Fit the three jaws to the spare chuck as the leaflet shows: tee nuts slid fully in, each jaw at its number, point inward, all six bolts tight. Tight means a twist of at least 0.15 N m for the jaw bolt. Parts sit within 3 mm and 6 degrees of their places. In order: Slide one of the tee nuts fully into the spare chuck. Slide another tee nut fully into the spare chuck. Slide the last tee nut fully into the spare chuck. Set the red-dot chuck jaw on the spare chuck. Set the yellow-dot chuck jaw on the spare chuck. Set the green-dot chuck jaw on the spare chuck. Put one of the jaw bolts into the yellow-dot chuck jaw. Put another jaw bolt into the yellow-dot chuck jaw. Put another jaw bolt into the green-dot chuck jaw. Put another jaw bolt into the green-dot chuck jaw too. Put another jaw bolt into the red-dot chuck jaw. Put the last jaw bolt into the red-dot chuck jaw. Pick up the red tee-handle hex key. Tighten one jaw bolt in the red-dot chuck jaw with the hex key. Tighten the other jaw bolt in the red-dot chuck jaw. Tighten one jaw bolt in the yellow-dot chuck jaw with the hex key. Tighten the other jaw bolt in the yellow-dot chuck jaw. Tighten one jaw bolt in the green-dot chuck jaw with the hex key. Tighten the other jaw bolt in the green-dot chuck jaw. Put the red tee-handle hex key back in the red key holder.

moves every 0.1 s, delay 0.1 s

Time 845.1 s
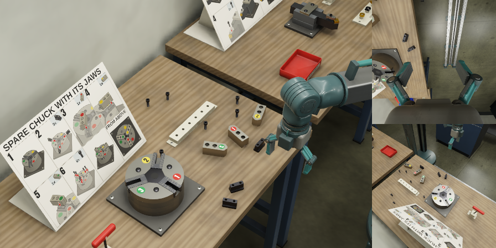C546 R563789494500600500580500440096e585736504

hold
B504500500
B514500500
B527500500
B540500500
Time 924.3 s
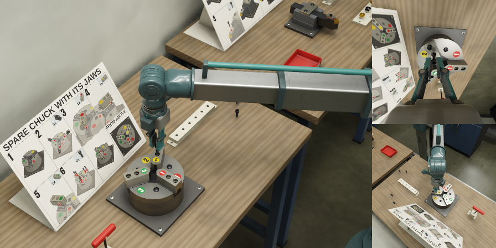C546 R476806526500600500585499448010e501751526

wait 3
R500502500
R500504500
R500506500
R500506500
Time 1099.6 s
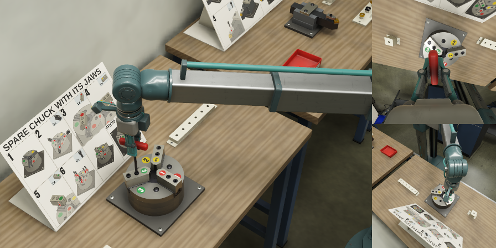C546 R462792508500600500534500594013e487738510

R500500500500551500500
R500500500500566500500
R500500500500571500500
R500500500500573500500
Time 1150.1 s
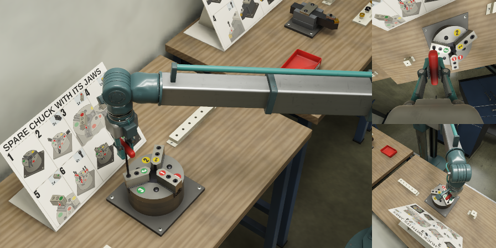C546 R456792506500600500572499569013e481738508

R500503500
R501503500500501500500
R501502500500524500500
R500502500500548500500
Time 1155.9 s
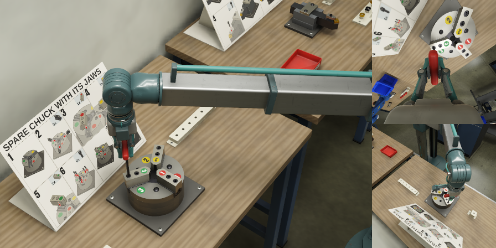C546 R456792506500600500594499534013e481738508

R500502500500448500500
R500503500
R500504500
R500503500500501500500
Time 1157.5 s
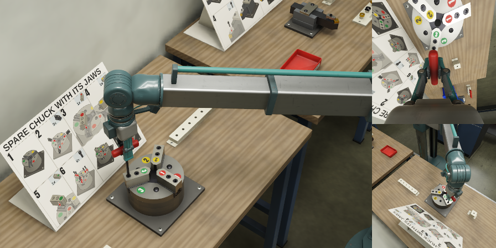C546 R457794506500600500537500407013e481739508

R500502500500577500500
R500502500500576500500
R500503500500576500500
R500503500500577500500
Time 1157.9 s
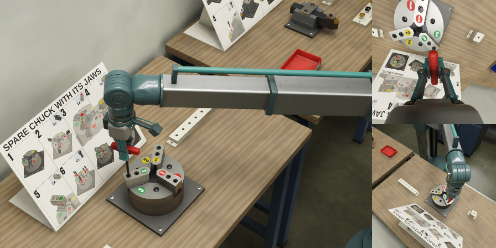C546 R457794506500600500460500408013e481739508

R500503500500577500500
R500503500500577500500
R500503500500576500500
R500503500500577500500
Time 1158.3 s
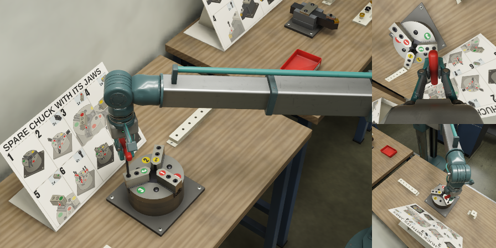C546 R457794506500600500401500485013e481740508

R500502500500577500500
R500502500500577500500
R500502500500577500500
R500502500500573500500
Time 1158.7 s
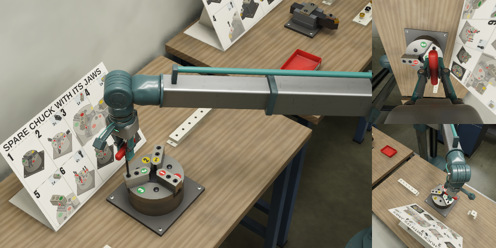C546 R457794506500600500419500559013e481740508

R500502500500553500500
hold
hold
hold
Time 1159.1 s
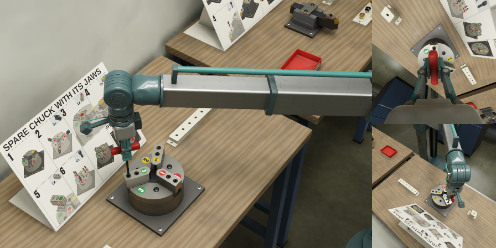C546 R457794506500600500473500596013e481739508

hold
hold
R500502500500495500500
R500501500500489500500
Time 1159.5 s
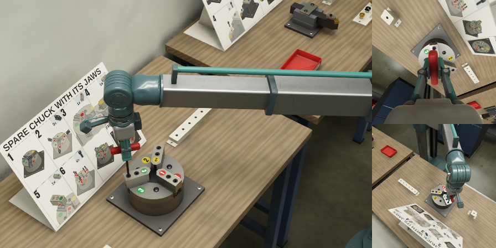C546 R457794506500600500473500596013e481739508

R500498500500489500500
R500494500
R500489500
R499487498500498500500
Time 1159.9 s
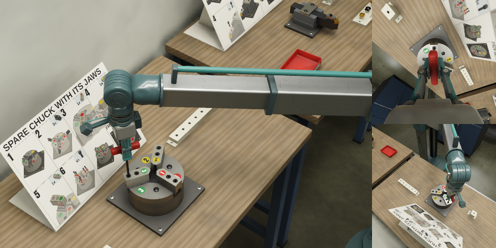C546 R457792506500600500464500593013e482738508

R497491487500495500500
R493497473500490500500
R489505456500486499500
R486512445500482500500
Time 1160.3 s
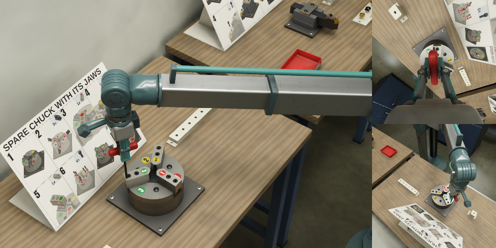C546 R455790499500600500456500590013e479737501

R484517437500481500500
R484519435500480500500
R484519435500480500500
R485520437499480500500
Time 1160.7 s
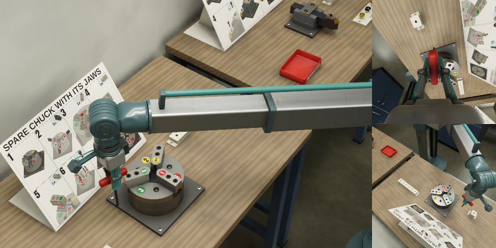C546 R449796477500600501436500577013e474742481

R486521444499481500500
R488521452499484500500
R492521466500488500500
R495520479500493500500
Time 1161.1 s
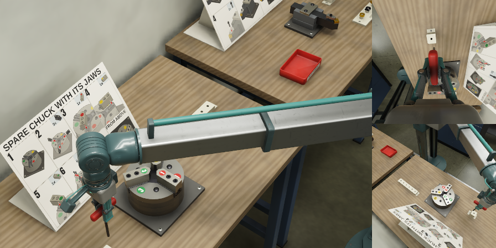C546 R445803461500600500423500564013e470747469

R498514490
hold
hold
hold
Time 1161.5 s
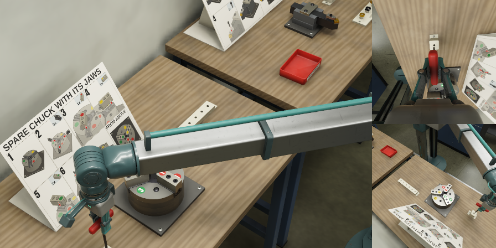C546 R444807458500600500421500561013e468751464

R500500500
hold
R500502500
R499507500500500501500
R499511500
R499513501
R500512500
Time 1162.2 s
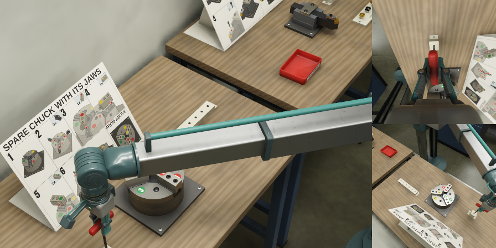C546 R444810458500600500421500561013e469754464

R500510500
R500508500
R500507500
R500505500
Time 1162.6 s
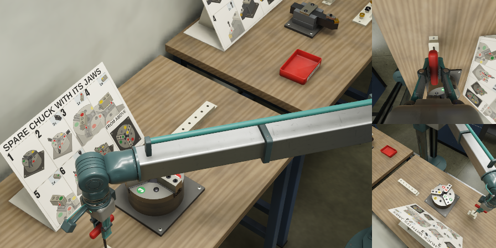C546 R444813458500600500421500561013e469757464

hold
hold
hold
R500506500
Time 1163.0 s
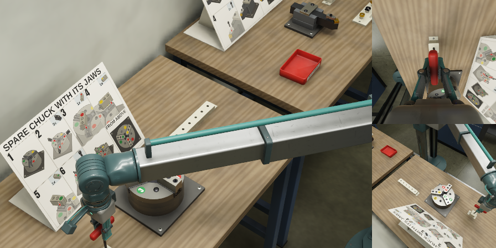C546 R444814458500600500421500561013e469758464

R500512500
R500517500
R500518500
R500516500
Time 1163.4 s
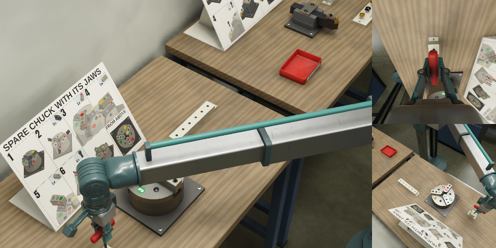C546 R444819458500600500421500561013e469762464

R500513500
R500509500
R500506500
hold
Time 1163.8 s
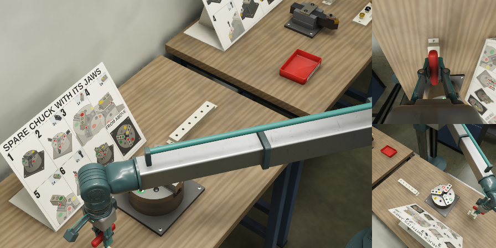C546 R444823458500600500421500561013e469765464

R500501500500500500520
hold
hold
hold
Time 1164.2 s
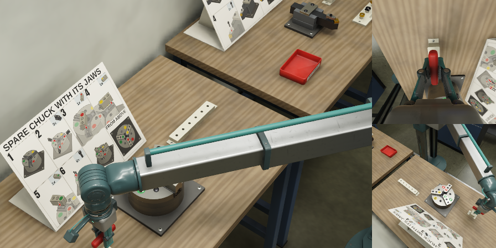C546 R444823458500600500421500561019e469765464

hold
hold
hold
hold
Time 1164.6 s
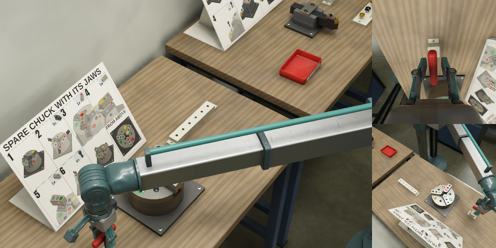C546 R444823458500600500421500561034e469765464

R500483500
R500465500
R500448501
R501444501
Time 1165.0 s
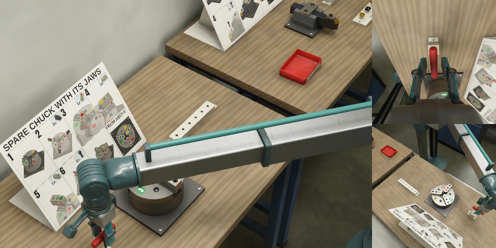C546 R444814458500600500421500561034e469757464

R500449500
R500460500
R500475500
hold
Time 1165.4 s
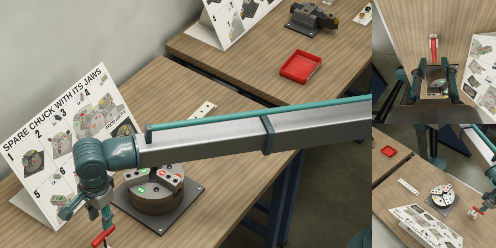C546 R444799458500600500421500561033e469744464

R500496500
hold
hold
hold
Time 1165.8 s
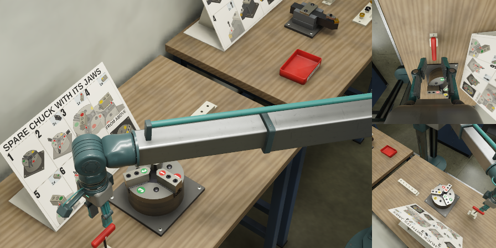C546 R444798458500600500421500561033e469743464

hold
hold
hold
hold
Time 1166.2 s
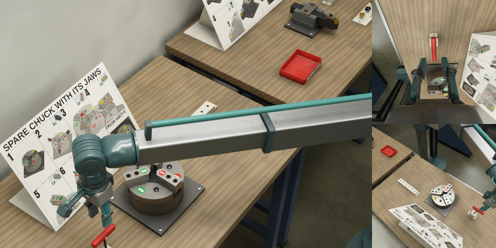C546 R444798458500600500421500561033e469743464

hold
hold
hold
hold
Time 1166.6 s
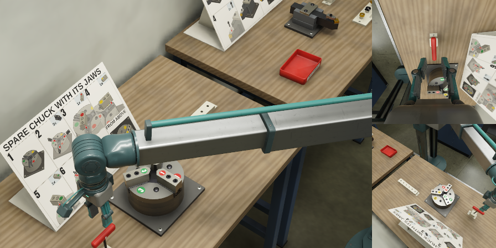C546 R444798458500600500421500561033e469743464

done
